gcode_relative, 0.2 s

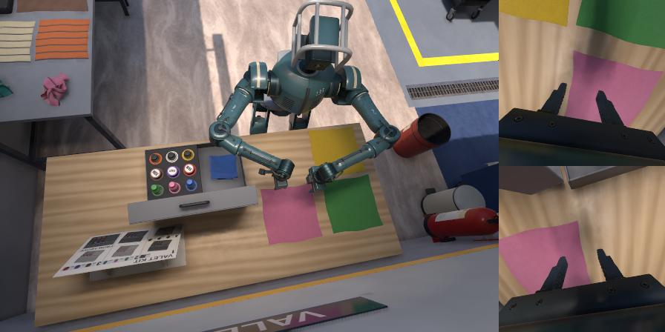R 467 -115 132, 0 0 -100, -99 -12 0, 56. L 482 56 129, 1 -2 -100, 100 10 1, 56. Base. Camera 769 -368 1287, -31 11 -94, 4 99 10

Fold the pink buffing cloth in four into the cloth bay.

T1 G91 G1 X33.7 Y3.0 Z-7.8 A-0.1 B0.4 C0.5 S56.3
T2 G91 G1 X25.3 Y10.3 Z-8.0 A0.4 B0.1 C0.7 S56.2
